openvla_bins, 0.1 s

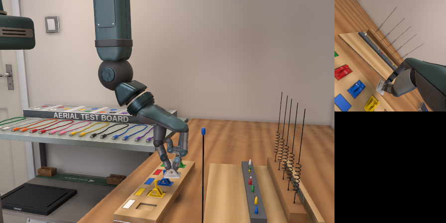R 13 116 726, 6 99 8, 98 -4 -21, 0, tips 15 36 124, 17 52 126, 6 43 67. Base. Camera 342, -1 -98 -19

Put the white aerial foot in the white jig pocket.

118 131 115 129 138 130 0 128 128 128 128 128 128 128 128 128 128 128 128
